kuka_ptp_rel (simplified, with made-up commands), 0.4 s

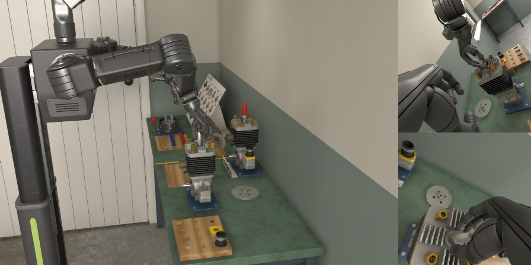R joints 104 9 -123 100 76 -68 119, 483 4 250, -22 9 -97, 88 -40 -23, 22, tips 13 21 105, 20 55 105, 5 56 105, -9 36 47, -18 35 43. L joints 80 80 -94 114 129 -37 -61, 447 228 314, 12 -29 -95, -35 88 -31, 18, tips 14 -18 90, 14 -60 91, 5 -36 62, -8 -34 55, -18 -32 50. Torso joints 855. Base. Camera 230 -1392 776, 17 93 -34, 98 -18 -2

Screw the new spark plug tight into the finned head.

R: PTP_REL {A1 -2.05, A2 6.82, A3 1.80, A4 0.29, A5 1.23, A6 16.10, A7 -51.07}
R: GRIP(29.4)
R: SET_thumb({thumb_x 0.0, thumb_y -1.1, thumb_z 0.0})
R: SET_index({index_x -0.4, index_y 2.7, index_z 0.0})
R: SET_middle({middle_x 0.0, middle_y 2.3, middle_z 1.0})
R: SET_ring({ring_x 0.1, ring_y -1.8, ring_z 5.0})
R: SET_little({little_x -0.7, little_y -0.9, little_z 4.3})
L: PTP_REL {A1 -0.10, A2 0.05, A3 0.01, A4 -0.11, A5 0.22, A6 -0.03, A7 -0.31}
L: GRIP(18.3)
